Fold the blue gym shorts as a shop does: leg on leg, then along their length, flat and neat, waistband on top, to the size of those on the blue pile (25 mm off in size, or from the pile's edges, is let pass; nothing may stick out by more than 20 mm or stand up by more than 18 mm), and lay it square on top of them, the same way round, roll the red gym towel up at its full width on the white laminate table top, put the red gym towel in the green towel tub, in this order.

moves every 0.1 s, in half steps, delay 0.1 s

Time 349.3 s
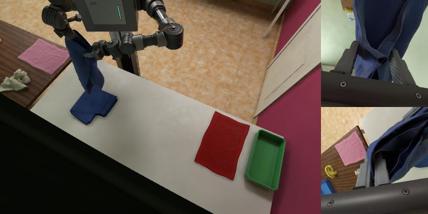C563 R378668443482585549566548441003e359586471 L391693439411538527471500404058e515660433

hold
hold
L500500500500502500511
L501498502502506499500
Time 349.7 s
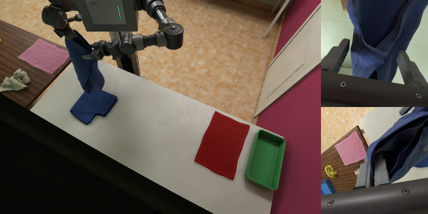C563 R378668443482585549566548441003e359586471 L391692439412538527471500404092e515660433

L503498501504510499500
L504498500506514500500
L504498500506518500503
L504498500507520497500
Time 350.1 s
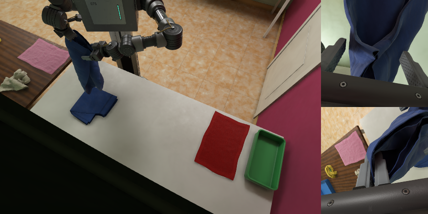C563 R378668443482585549566548441003e359586471 L392692439415537537462504408095e513660433

L504498500507518497500
L503498501506516498500
L503498501506514498500
hold
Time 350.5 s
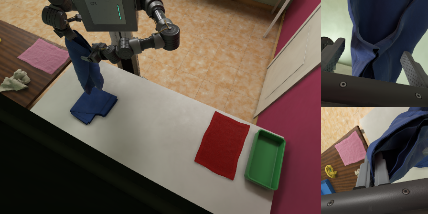C563 R378668443482585549566548441003e359586471 L392692439420537547452508412095e511660432

L501500502
hold
hold
hold
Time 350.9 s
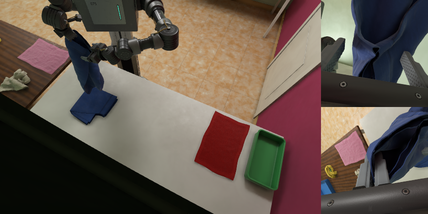C563 R378668443482585549566548441003e359586471 L392692439421537549451510414095e509659431

hold
hold
hold
hold
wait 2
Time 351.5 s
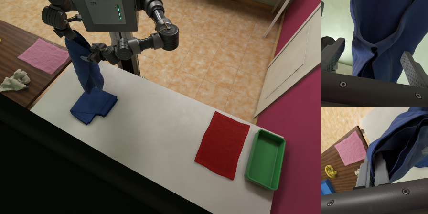C563 R378668443482585549566548441003e359586471 L392692439421537549451510414095e509659431

hold
hold
hold
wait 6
L501500502503508501500
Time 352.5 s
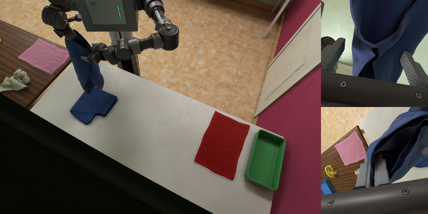C563 R378668443482585549566548441003e359586471 L392692439421537549451510414095e509659431

L501502504504518500500
L501502504508524499500
L501500504509526496497
L500500504511528496500
